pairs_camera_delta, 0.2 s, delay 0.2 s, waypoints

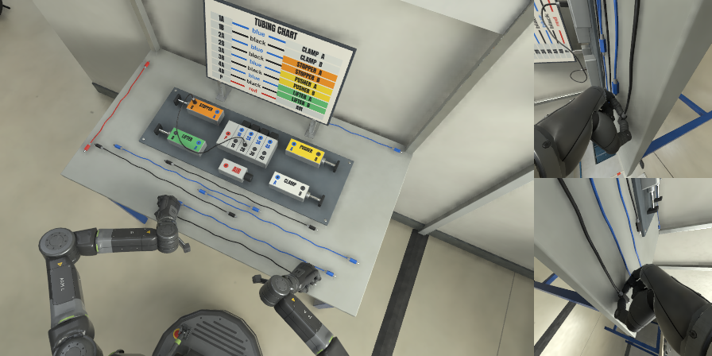R 153 359 1226, 49 58 64, 44 -81 39, 2, tips 18 34 106, 19 57 107, 6 44 64, -10 41 58, -22 41 52. L -392 104 1319, -70 -9 70, -50 77 -40, 2, tips 18 -34 106, 18 -58 107, 6 -45 65, -10 -41 58, -22 -41 52. Base. Camera 2094, 0 -36 -93

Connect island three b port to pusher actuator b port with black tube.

R: position x=+2 y=+2 z=+1 rotation rx=-5.8 ry=+7.3 rz=-4.0 grip=-2 thumb thumb_x=+1 thumb_y=+3 thumb_z=-2 index index_x=+1 index_y=-4 index_z=-1 middle middle_x=+0 middle_y=+0 middle_z=+0 ring ring_x=+1 ring_y=-1 ring_z=+0 little little_x=+1 little_y=+0 little_z=+0 | L: position x=-1 y=+1 z=+2 rotation rx=+0.5 ry=-0.9 rz=+0.7 grip=-2 thumb thumb_x=+0 thumb_y=-2 thumb_z=-1 index index_x=+1 index_y=+2 index_z=+0 middle middle_x=+0 middle_y=+1 middle_z=+1 ring ring_x=+0 ring_y=+0 ring_z=+0 little little_x=+0 little_y=+0 little_z=+0 | base forward=+0 left=+0 turn_left=+0.0
